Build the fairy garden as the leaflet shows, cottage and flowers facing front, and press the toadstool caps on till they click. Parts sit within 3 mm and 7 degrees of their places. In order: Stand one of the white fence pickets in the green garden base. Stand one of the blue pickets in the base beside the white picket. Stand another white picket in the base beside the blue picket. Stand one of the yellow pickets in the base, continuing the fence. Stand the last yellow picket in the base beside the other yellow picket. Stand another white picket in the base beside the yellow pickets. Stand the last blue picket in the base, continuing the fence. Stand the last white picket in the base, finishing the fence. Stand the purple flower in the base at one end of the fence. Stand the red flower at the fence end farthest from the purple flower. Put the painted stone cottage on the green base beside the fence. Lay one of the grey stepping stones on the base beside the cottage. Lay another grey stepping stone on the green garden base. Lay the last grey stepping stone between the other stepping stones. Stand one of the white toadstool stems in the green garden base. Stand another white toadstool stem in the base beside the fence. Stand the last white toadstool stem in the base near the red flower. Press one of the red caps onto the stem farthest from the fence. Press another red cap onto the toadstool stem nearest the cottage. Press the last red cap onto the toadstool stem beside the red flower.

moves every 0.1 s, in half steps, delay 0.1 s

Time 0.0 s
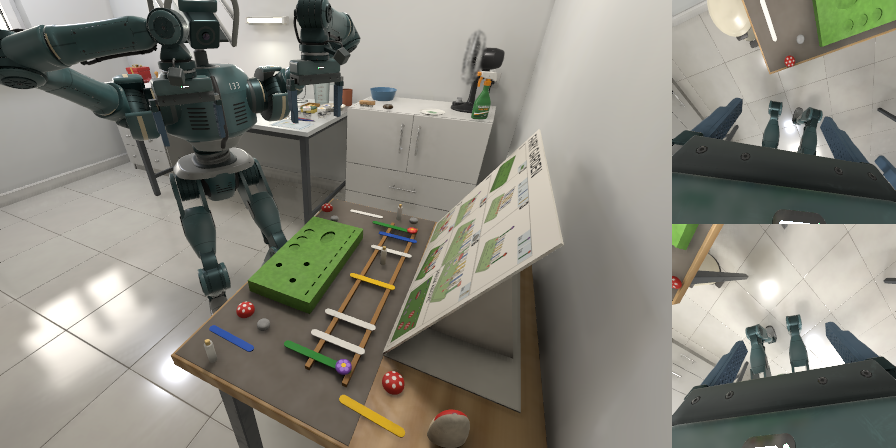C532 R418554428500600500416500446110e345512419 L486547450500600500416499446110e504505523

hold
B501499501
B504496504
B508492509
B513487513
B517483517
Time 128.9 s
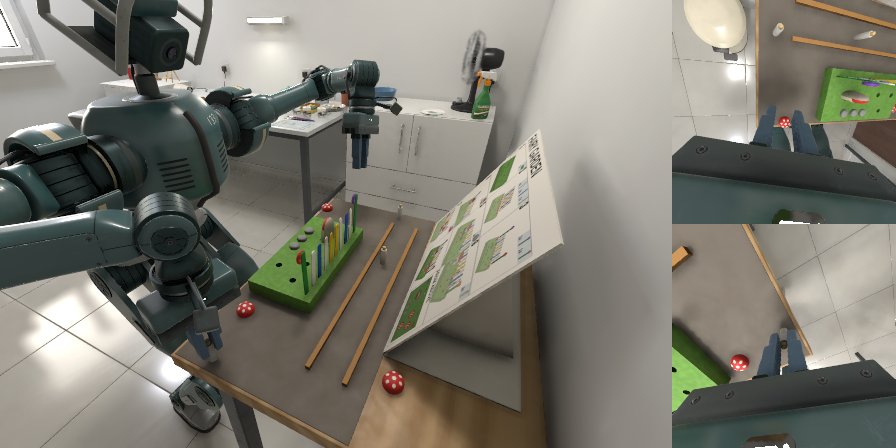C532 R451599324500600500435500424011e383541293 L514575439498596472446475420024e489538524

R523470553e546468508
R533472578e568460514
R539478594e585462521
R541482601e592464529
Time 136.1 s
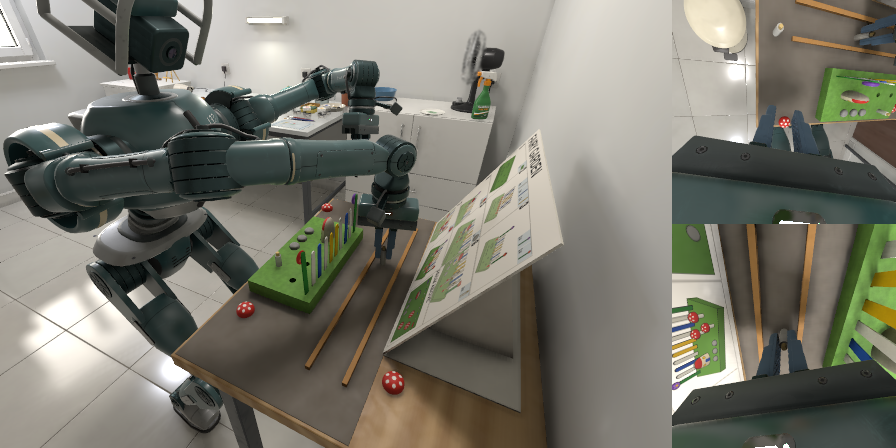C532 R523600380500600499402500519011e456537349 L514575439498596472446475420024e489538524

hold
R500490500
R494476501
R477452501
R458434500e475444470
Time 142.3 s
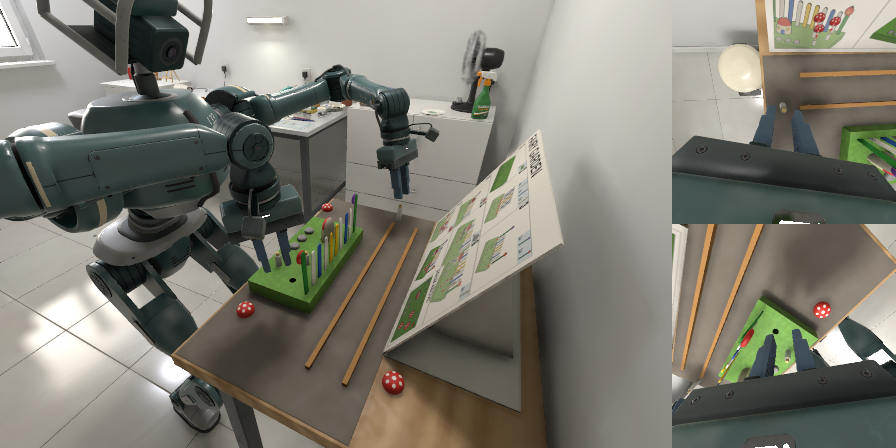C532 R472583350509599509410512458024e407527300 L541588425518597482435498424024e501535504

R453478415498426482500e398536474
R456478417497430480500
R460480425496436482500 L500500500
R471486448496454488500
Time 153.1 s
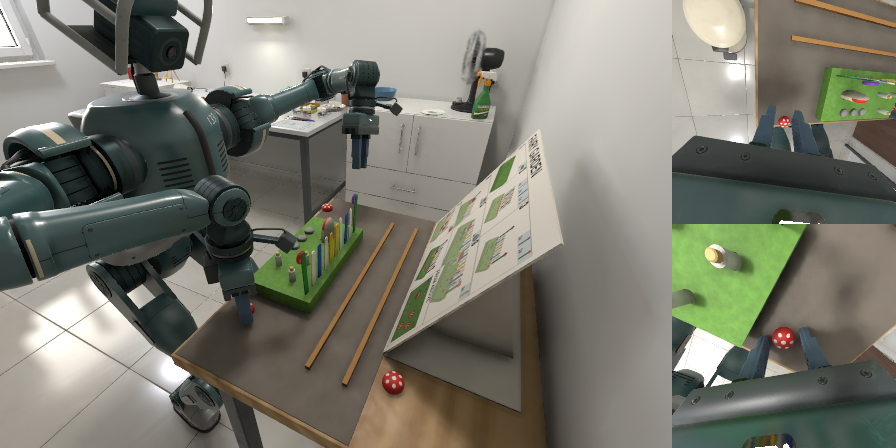C532 R458605347499600500533500406043e404539296 L514575439498596472445475420024e489538524

R500500500500500500460
R500500500500500500460
R500500500500500500463
hold
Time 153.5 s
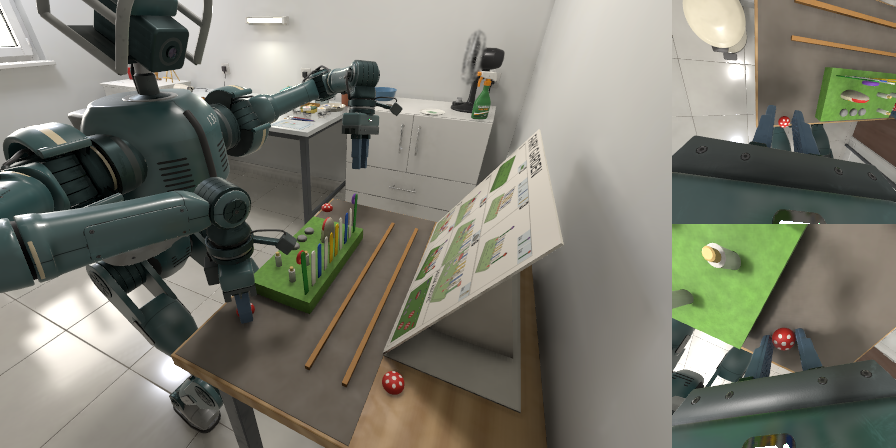C532 R458605347499600500533500406032e404539296 L514575439498596472445475420024e489538524

hold
hold
R502492501
R504480505
R508464516
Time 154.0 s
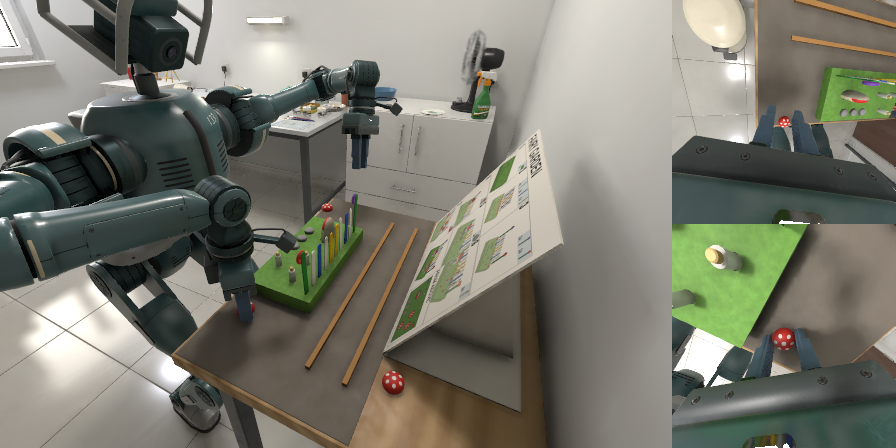C532 R458604347499600500533500406031e405539296 L514575439498596472445475420024e489538524

R515450528e524468515
R525442547e543456526
R532442562
R536448570
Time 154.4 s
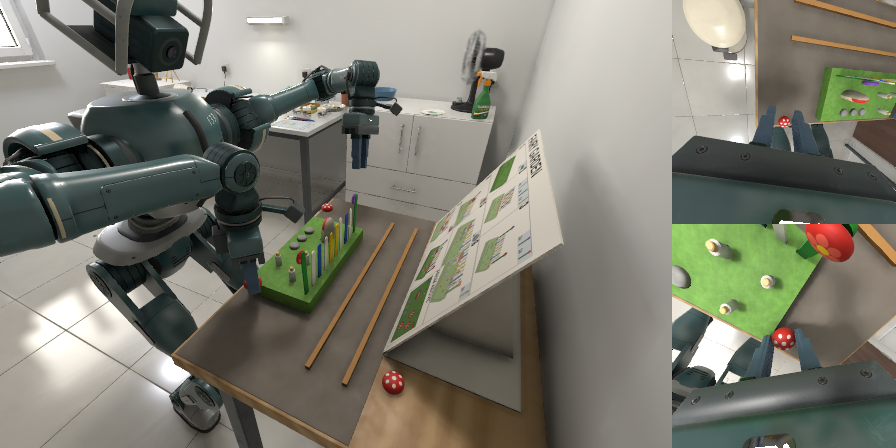C532 R462593355499600500533500406031e410533299 L514575439498596472445475420024e489538524

R537460568
R531480556
R523496541
R511506523
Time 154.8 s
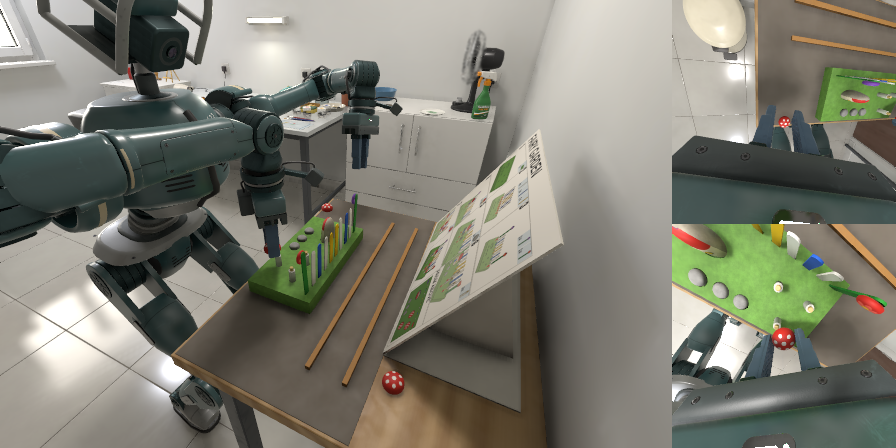C532 R469586369499600500533500406031e423527308 L514575439498596472445475420024e489538524

R504510508
hold
hold
hold
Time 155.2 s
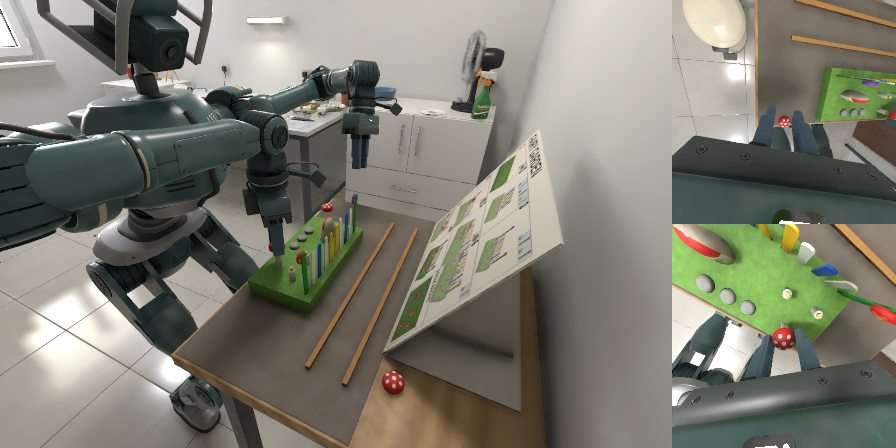C532 R470588370499600500533500406031e426527310 L514575439498596472445475420024e489538524

R500502500
R500508500
R500510500
R500510500
R500508500
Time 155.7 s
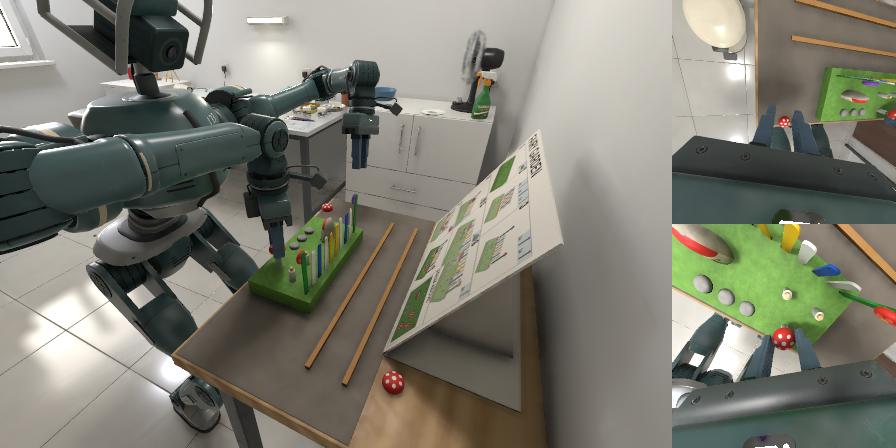C532 R470589370500600500533500406031e426528310 L514575439498596472445475420024e489538524

R498508499
R500508500
R500510500
R500510500
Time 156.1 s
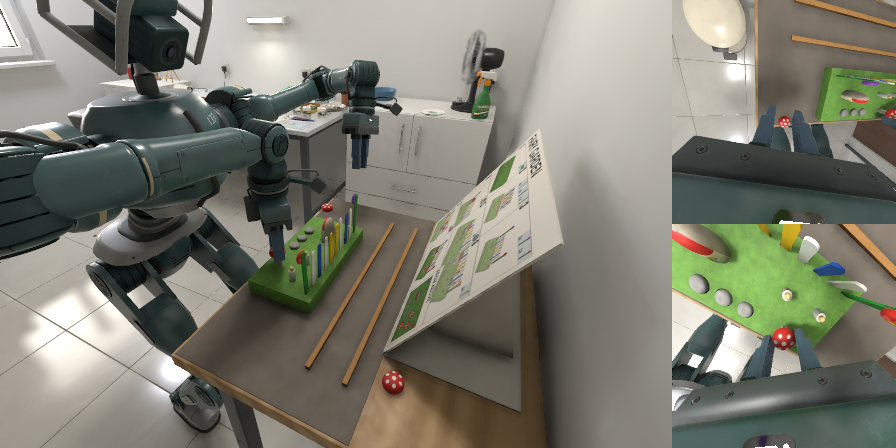C532 R470591370499600500533500406031e426529310 L514575439498596472445475420024e489538524

R500510500e498498499
R500512500
R500516500500500500500
R498520499
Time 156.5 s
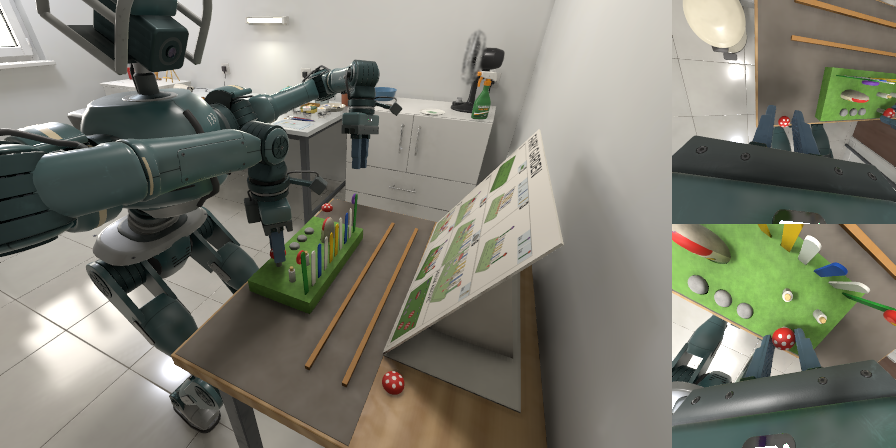C532 R470592371500600500533500406031e426529310 L514575439498596472445475420024e489538524

R497522498
R500522497
R500524497
R500522497
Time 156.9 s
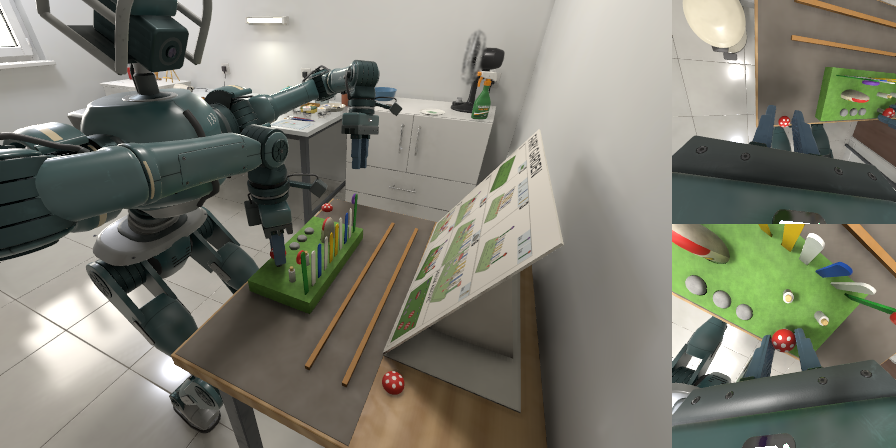C532 R470593371501600500533500406031e427529310 L514575439498596472445475420024e489538524

hold
hold
R498514499
hold
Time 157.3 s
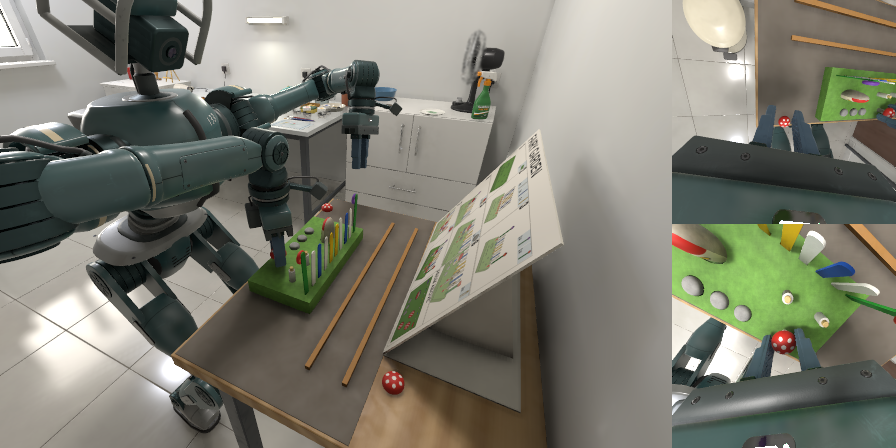C532 R470594371501600500533500406030e427530310 L514575439498596472445475420024e489538524

R498510499
R498506499
R498504499
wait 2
R500500500500500500500
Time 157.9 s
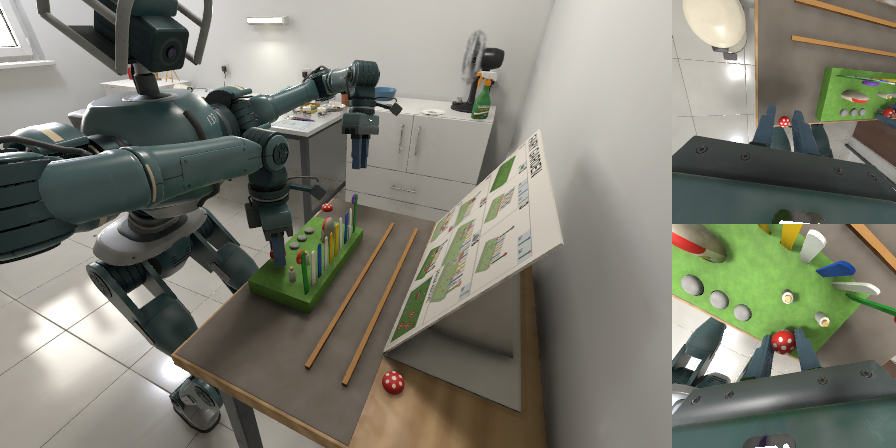C532 R470594371500600500533500406030e427530310 L514575439498596472445475420024e489538524

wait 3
R500500500500500500510
R500500500500500500509
hold
hold
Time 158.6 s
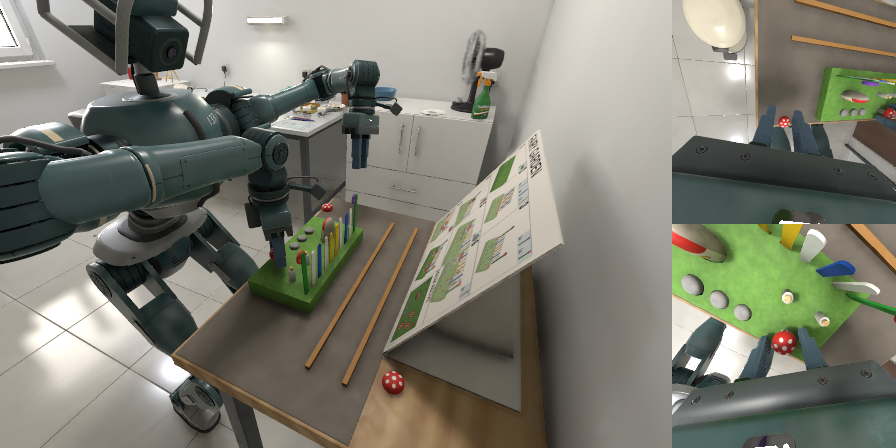C532 R470594370500600500533500406039e427530310 L514575439498596472445475420024e489538524

hold
hold
R500494500 L497504500502490501519
R500486497 L490510500504476505500
R497474490500504500500 L482516502507458510500
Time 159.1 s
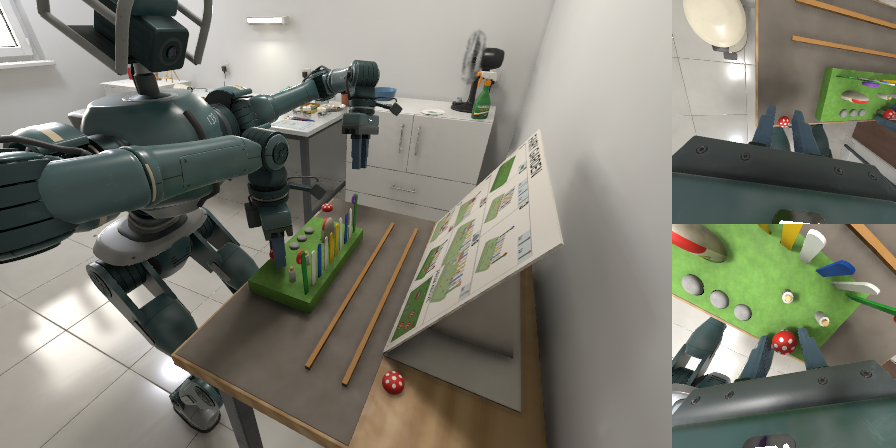C532 R470594371500600500533500406039e427530310 L513575439498596472448475419029e489538524

R494464481501508498485 L476522500512444514500
R488462455505518496500 L471528499514434515500
R481466430509528494500 L468528500512430514500
R473472410511536491500e395512447 L466528500514426512500e504488491
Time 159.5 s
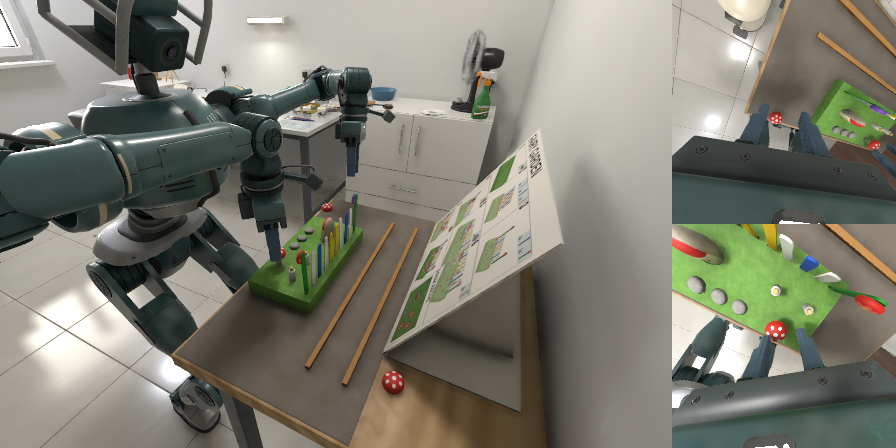C532 R469587365502600502526501404031e420528306 L509580439499598479485479403043e490538522

R470474398514542490500e378520450 L466528500514424512500e506484487
R469476392517544490500e377530459 L468528500513424509500e508488486
R470478393516542492500e385534472 L468528500513426506500e509490487
R473478400515540493500e400532485 L466528500513424506500e511488481
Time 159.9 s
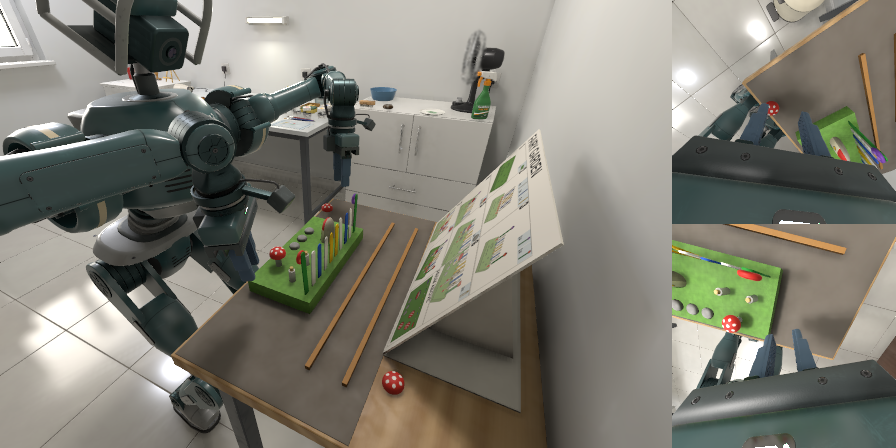C532 R463581344511599511497511401024e396533295 L501586439499599488540490409043e492535520

R475480411515536493500 L467528498511426505500e511488481
R482486436511524495500 L471530499510434503500
R488492462506514499500 L477530498509446501500
R496498482 L486524500504466501500
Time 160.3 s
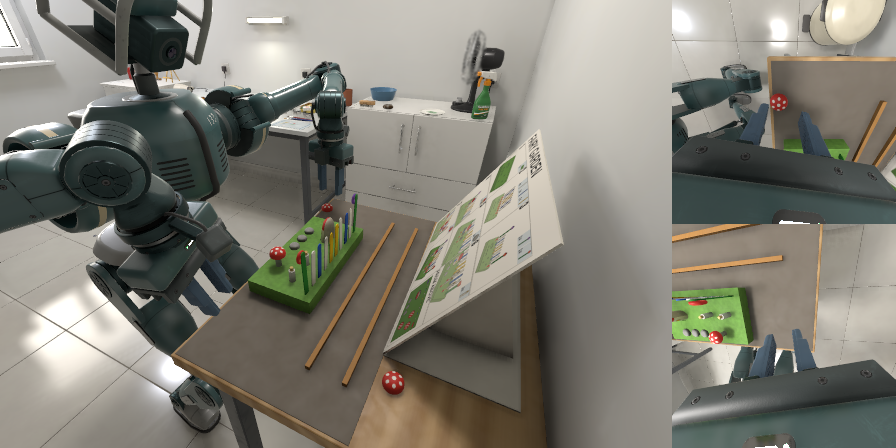C532 R458577325519596518473523406024e377539293 L494592439500600497581499442043e494533516

R501500496500502500500 L493516500503482500500
R502500501 L497508500
hold
hold
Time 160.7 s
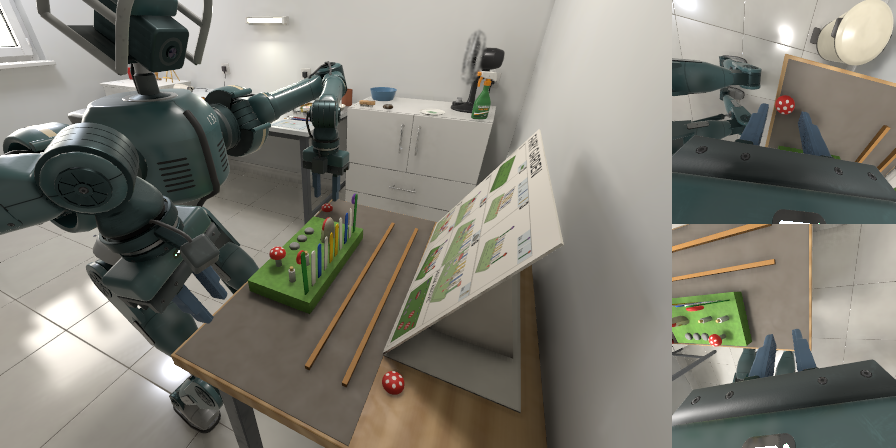C532 R457576323520596518470524407024e376539293 L492596439500600500590500457043e496533513

L500512500
L501522498
L501532498
L501534498
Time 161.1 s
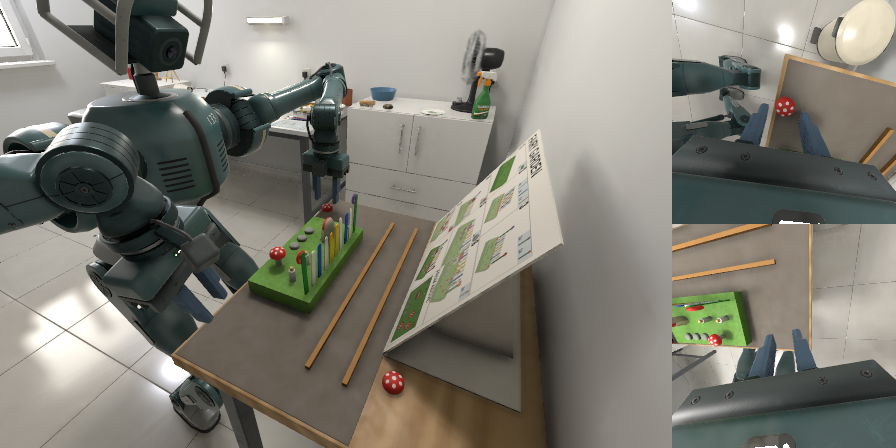C532 R457576323520596518470523407024e376539293 L492599439500600500590500457043e496534513

L500528500
L500518500
hold
L500502500
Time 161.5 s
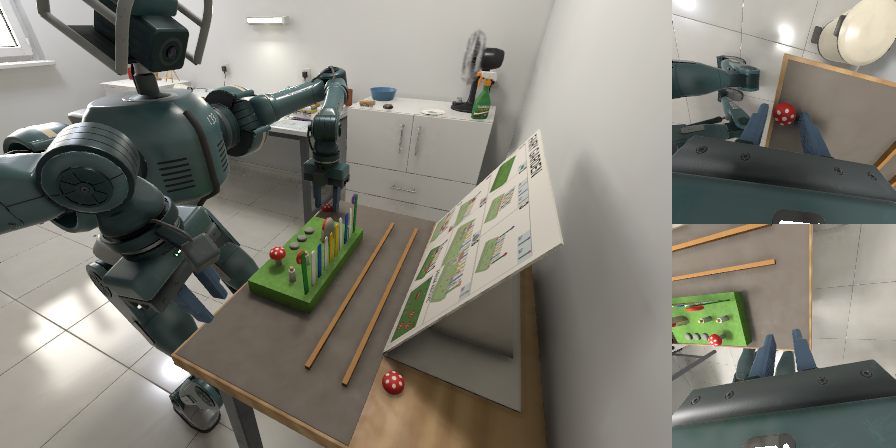C532 R457576323520596518470523407024e376539293 L492604438500600500590500457043e497536512

L500500500500500500460
L500500500500500500460
L500500500500500500460
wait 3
L500500500500500500462
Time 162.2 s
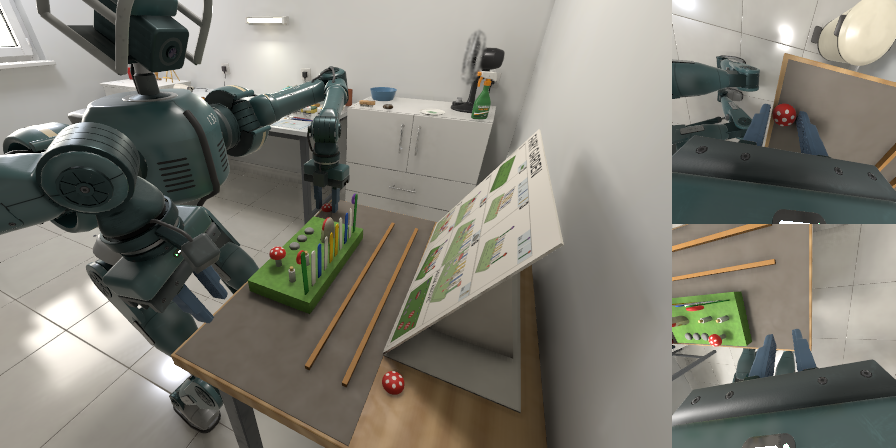C532 R457576323520596518470523407024e376539293 L492605438500600500590500457034e497536512

hold
hold
hold
L500490497500502500500
L497480493500504500500e499484494
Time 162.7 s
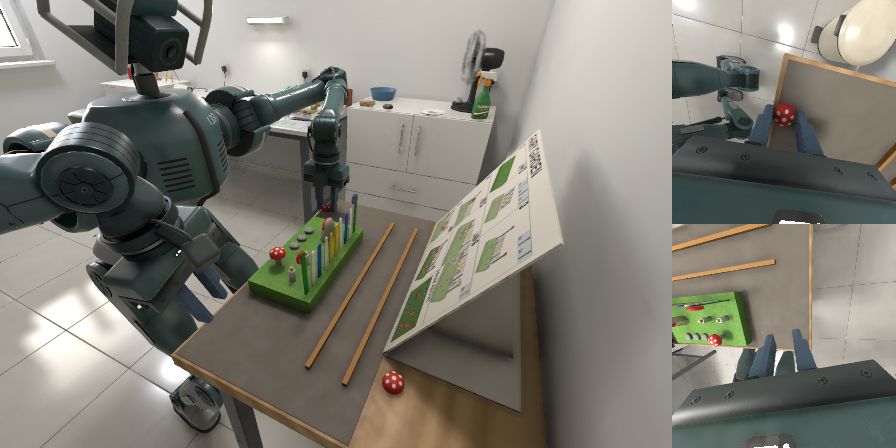C532 R457576323520596518470523407024e376539293 L492605438500600500590500457031e497536512

L490468476500510500500e506474477
L482462456500516500500e515468454
L471460430500526500500e524460424
L462460412498534499500e525456403
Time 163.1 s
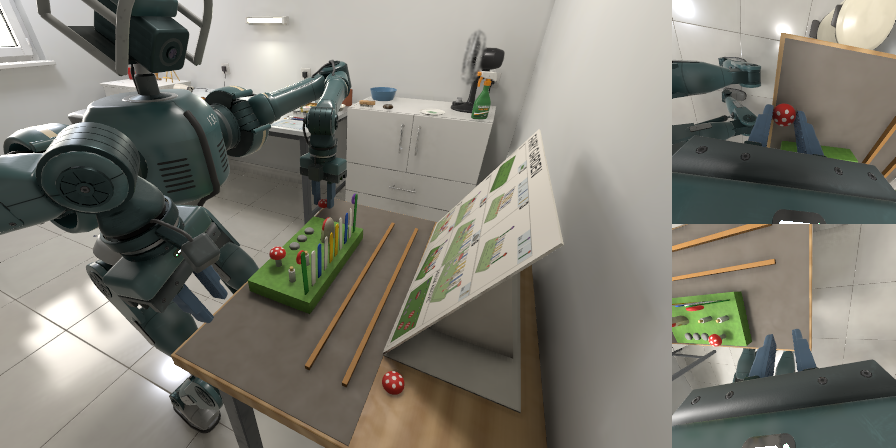C532 R457576323520596518470523407024e376540293 L490598431500600500586500448031e499531507

L460462405497536500500e520462396
L465466404499534502500e512468393
L475472401500534500500
L485476394500536500500
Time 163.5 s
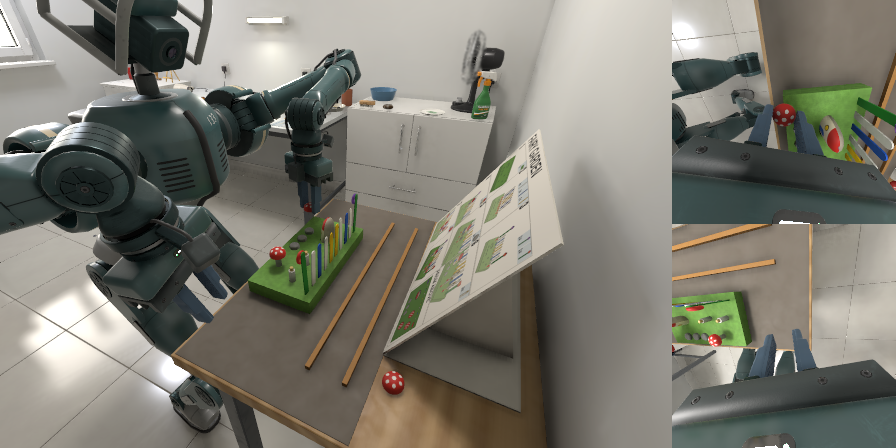C532 R457576323520596518470523407024e376539293 L482590411500600500569500428031e504523485

L496480392499534502500
L504486395497532500500
L508488395498532499500
L509492398498530499500e480506410
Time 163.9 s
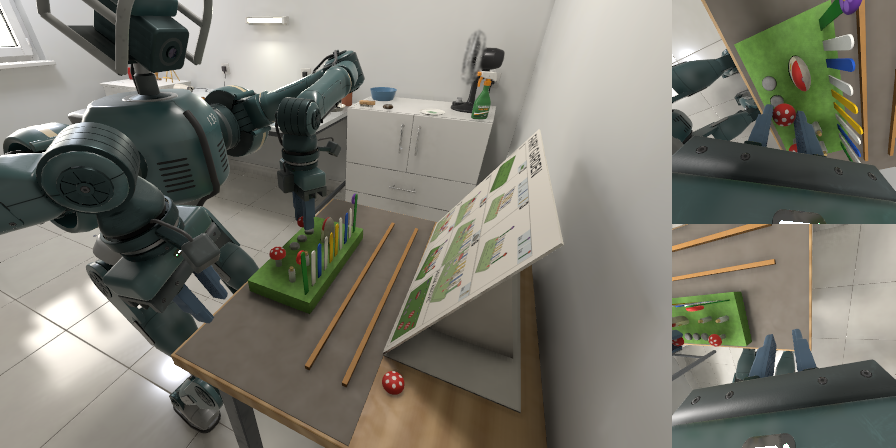C532 R457576323520596518470523407024e376539293 L482586388499600500549500413031e504522462

L507498417498524499500
L506508443498518499500
L506512470
L504512488500504500500
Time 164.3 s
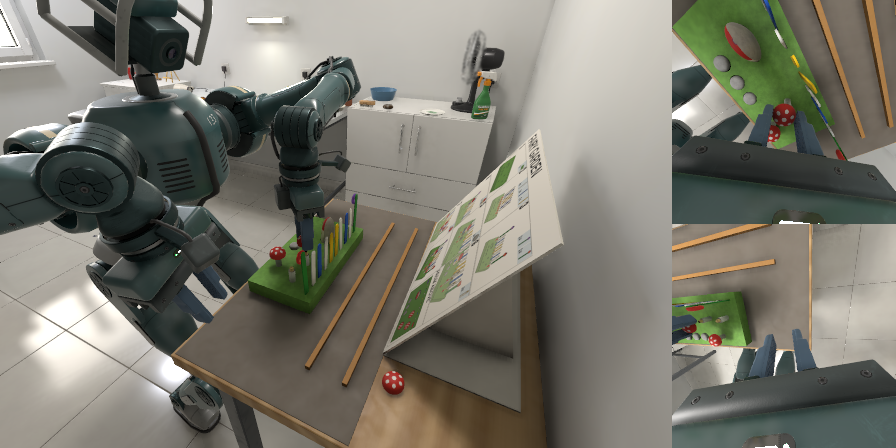C532 R457576323520596518470523407024e376540293 L483586372499600500533500406031e500524446

hold
hold
hold
L500502500
L499506502
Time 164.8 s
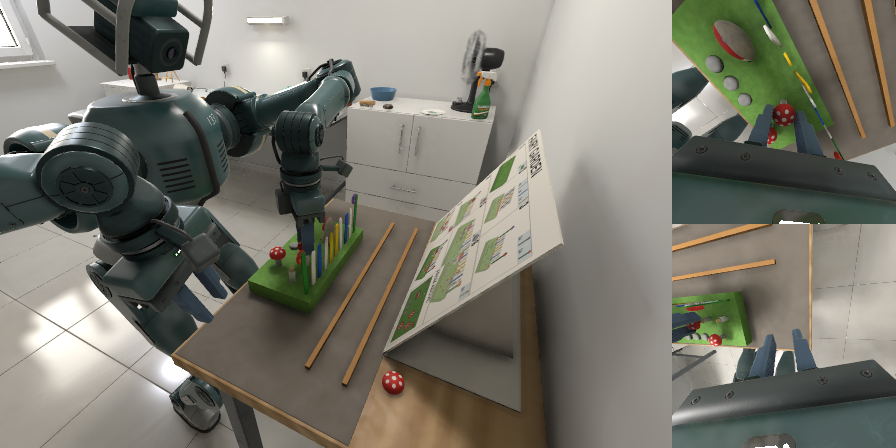C532 R457576323520596518470523407024e376540293 L483587371499600500533500405031e500525444

L499510502
L502510501
L502508501
L500508500
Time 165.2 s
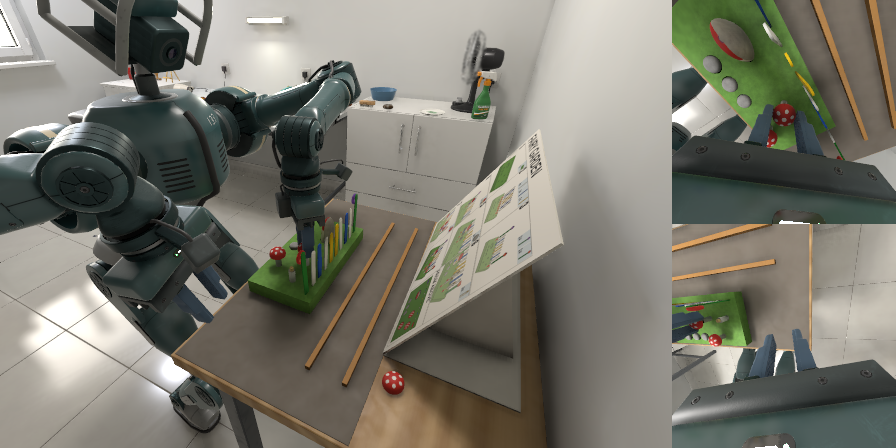C532 R457576323520596518470523407024e376540293 L483589371499600500533500405031e501526444

L500510500
L500510500
L500508500
L500508500
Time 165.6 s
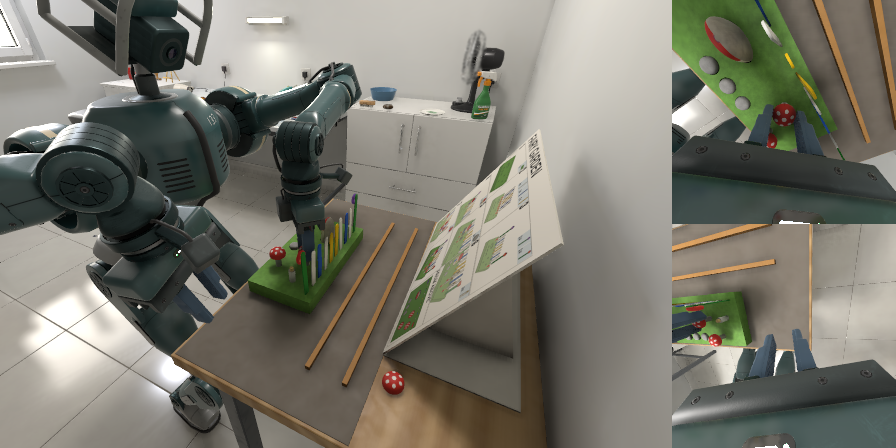C532 R457576323520596518470523407024e376540293 L483591371499600500533500405031e501527444

L500512500
L502514501
L502516501
L502520501
L499520502
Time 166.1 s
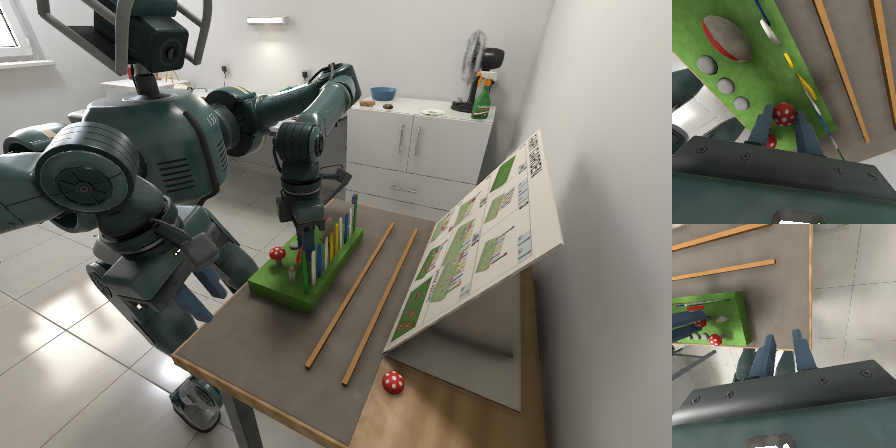C532 R457576323520596518470523407024e376540293 L483591371500600499533499405031e501527444

R501500498
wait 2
L499510504
L499504504
hold
L499504504
